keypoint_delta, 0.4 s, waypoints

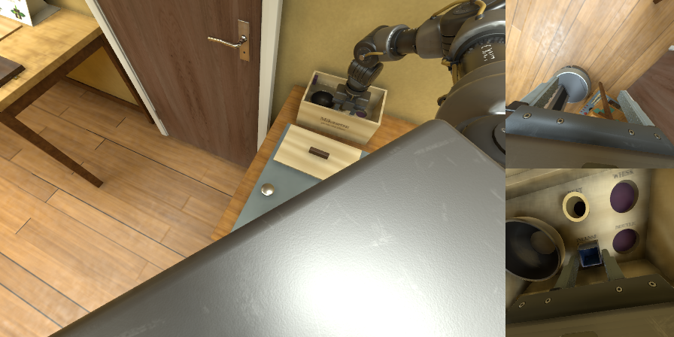R 334 681 585, 0 100 0, 92 0 -38, 44. L -502 421 64, 0 100 0, 5 0 100, 110. Base. Head -30 62. Camera 739, 0 88 47, 100 0 0

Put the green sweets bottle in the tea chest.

R508423474 L500500499 B500500500
